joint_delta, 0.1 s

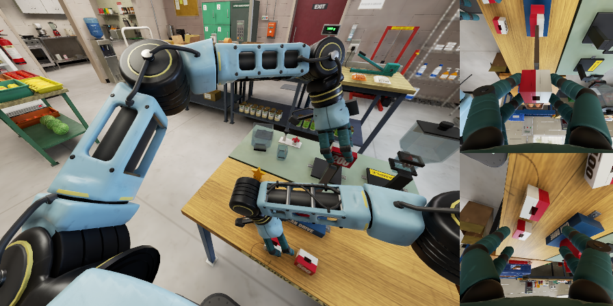R joints 96 -7 -108 95 85 -102 75, 365 10 857, 24 -47 -85, 89 45 0, 77, tips 18 -47 131, 19 46 131, -19 46 131, -19 -47 131. L joints 124 17 -112 73 -34 67 45, 518 -40 1094, 0 -53 -85, 100 0 -1, 36, tips 18 25 130, 19 -27 131, -19 -26 131, -19 26 130. Torso joints 636. Base. Camera 126 45 1345, 64 39 -66, 52 -86 0

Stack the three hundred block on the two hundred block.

R465472500431528483575501i500501500m500500500r500500500 L500501500501500500499485t500483495i500526491m500526490r500474491 B500500500
